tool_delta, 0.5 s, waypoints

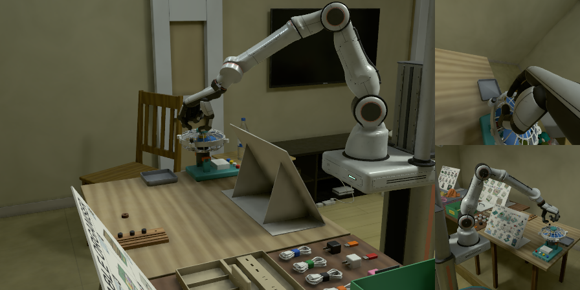R -95 418 1785, -8 100 2, -92 -8 38, 12, tips 25 43 155, 25 91 157, 9 61 105, -14 57 93, -30 56 84. Base. Camera 631, 0 26 97, 100 1 0

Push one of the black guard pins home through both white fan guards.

R437503491502499500501t499499500i500499499m499501500r500500500l500500500 B500500500
